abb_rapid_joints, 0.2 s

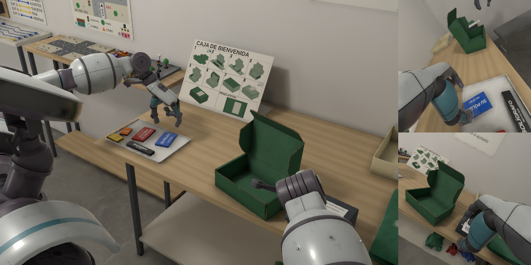R joints 101 67 -68 124 58 -54 46, 711 -209 166, 16 19 -97, 93 30 21, 49, tips 21 23 153, 29 93 155, 5 93 155. L joints 106 66 -73 76 114 -68 -57, 786 492 92, 0 0 -100, -51 86 0, 44, tips 20 -14 150, 21 -102 151, 9 -54 93. Torso joints 366. Base. Camera 8 -675 898, 54 66 -52, 77 -63 -1
T_ROB_R: MoveAbsJ [101.4,67.5,-68.1,123.7,57.7,-53.8,46.2], vmax, fine, tool0;
T_ROB_R: g_MoveTo 49.4;
T_ROB_R: Set_thumb [21.3,23.1,153.4];
T_ROB_R: Set_index [29.4,93.0,155.0];
T_ROB_R: Set_middle [5.5,92.7,154.5];
T_ROB_L: MoveAbsJ [105.9,66.0,-73.3,75.8,113.5,-68.1,-56.8], vmax, fine, tool0;
T_ROB_L: g_MoveTo 43.6;
T_ROB_L: Set_thumb [20.2,-14.2,150.2];
T_ROB_L: Set_index [21.1,-101.9,150.9];
T_ROB_L: Set_middle [8.7,-54.5,93.0];
Set_torso [366.4];
Set_base [0.0,0.0,0.0];

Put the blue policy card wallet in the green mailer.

T_ROB_R: MoveAbsJ [101.4,67.4,-68.1,123.6,57.7,-53.9,46.2], vmax, fine, tool0;
T_ROB_R: g_MoveTo 49.0;
T_ROB_R: Set_thumb [21.5,22.9,153.5];
T_ROB_R: Set_index [29.4,92.9,155.1];
T_ROB_R: Set_middle [5.5,92.6,154.1];
T_ROB_L: MoveAbsJ [102.7,66.0,-73.0,75.4,113.7,-65.8,-58.7], vmax, fine, tool0;
T_ROB_L: g_MoveTo 43.7;
T_ROB_L: Set_thumb [20.2,-14.1,150.2];
T_ROB_L: Set_index [21.2,-102.3,150.8];
T_ROB_L: Set_middle [8.8,-54.5,92.5];
Set_base [0.0,0.2,0.0];
